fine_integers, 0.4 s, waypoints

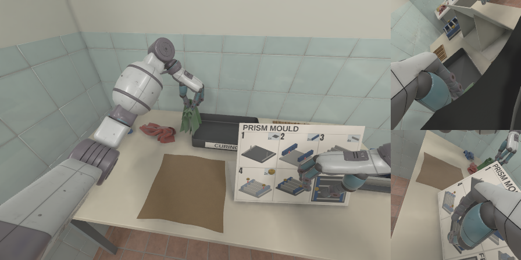R 483 -330 162, 0 1 -100, 44 90 1, 24, tips 22 36 153, 30 80 154, 6 81 155. L 827 84 217, 13 0 -99, 5 100 1, 0, tips 21 -41 154, 34 -60 154, 6 -64 155. Base. Head 6 40. Camera 211 9 588, 76 7 -64, 10 -100 0
48289,-32955,16164,-7083,-30553,-110,2428,2165,3583,15323,2954,8031,15420,584,8070,15450,82674,8372,21687,748,30137,58,26,2116,-4143,15385,3450,-6026,15431,646,-6392,15453,0,0,0,978,6995

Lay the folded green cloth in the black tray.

48313,-32999,16133,-7083,-30552,-113,2418,2168,3591,15324,2952,8027,15421,586,8065,15453,86975,2325,19408,654,30523,-15,0,2487,-7212,14275,2832,-4451,14643,697,-5467,14949,-13,14,-2,975,6995
